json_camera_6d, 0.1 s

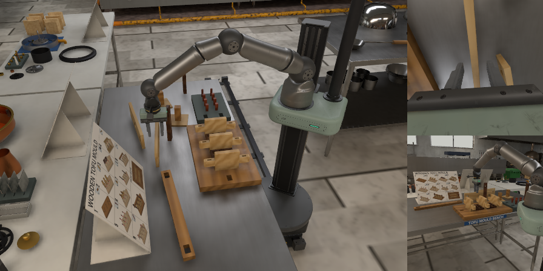R -210 -10 1455, 1 79 61, -99 7 -8, 44. Base. Camera 969, -1 -79 -61
{"arm": {"position": [-0.210, -0.010, 1.455], "rotation": [0.104, 0.605, -0.790, -0.994, 0.073, -0.076], "gripper": 0.044}, "base": [0.000, 0.000, 0.000]}

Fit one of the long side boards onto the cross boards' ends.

{"arm": {"position": [-0.210, 0.007, 1.469], "rotation": [0.104, 0.605, -0.790, -0.994, 0.072, -0.076], "gripper": 0.044}, "base": [0.000, 0.000, 0.000]}
